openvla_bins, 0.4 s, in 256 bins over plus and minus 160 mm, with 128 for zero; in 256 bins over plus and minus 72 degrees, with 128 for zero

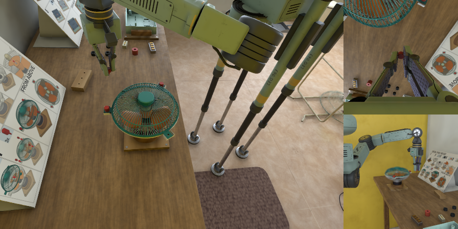R -188 -143 609, -10 63 77, -87 32 -38, 11. Base. Camera 575, 10 -63 -77

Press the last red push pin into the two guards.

179 157 83 130 115 112 1 128 128 128
